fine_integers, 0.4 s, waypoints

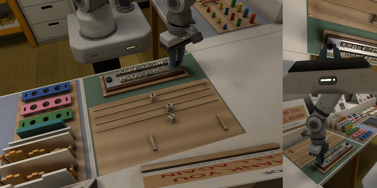R 382 229 843, 0 0 -100, 30 -95 0, 19. Camera 922 -12 1349, -64 13 -75, 27 96 -6
38182,22905,84296,31051,4753,27,1945

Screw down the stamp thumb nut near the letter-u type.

38189,22911,84277,31105,-4347,20,0
